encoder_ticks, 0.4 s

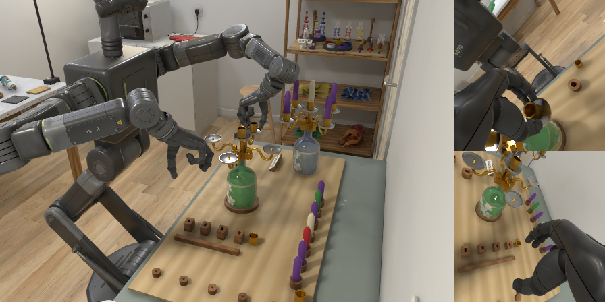R joints 116 79 -100 117 108 -64 -13, 401 -283 1053, 0 0 -100, 64 77 0, 64, tips 15 7 125, 24 86 126, 6 86 126, -10 41 66, -21 39 60. L joints 109 14 -109 65 136 -110 -138, 455 93 1027, 1 -5 -100, 99 -14 2, 31, tips 15 -20 124, 23 -66 125, 6 -66 125, -10 -43 57, -22 -42 51. Torso joints 287. Base. Camera 805 -1046 1571, -32 82 -48, 93 36 -2
3371,2945,911,3381,3273,1322,1903,64,15,7,125,24,86,126,6,86,126,-10,41,66,-21,39,60,3287,2208,811,2789,3593,798,474,31,15,-20,124,23,-66,125,6,-66,125,-10,-43,57,-22,-42,51,287,0,0,2048

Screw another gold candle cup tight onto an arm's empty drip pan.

3370,2946,910,3382,3273,1323,1902,65,15,7,125,24,86,126,6,86,126,-10,41,65,-21,39,60,3282,2387,835,2930,3690,1101,982,37,15,-21,124,23,-72,125,7,-73,125,-10,-41,64,-21,-40,58,287,0,0,2048
